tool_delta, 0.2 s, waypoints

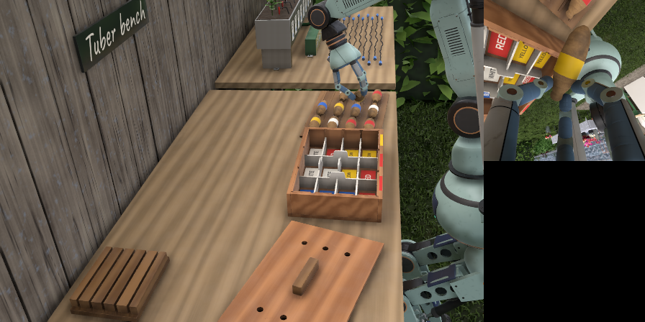R 298 653 1484, 38 87 -31, 90 -42 -8, 22, tips 0 -25 149, 14 11 147, -11 8 148. Base. Camera 846, -4 50 86, 100 9 0

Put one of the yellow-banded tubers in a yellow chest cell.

R444518505492490494485t500517494i497493498m503489496 B500500500
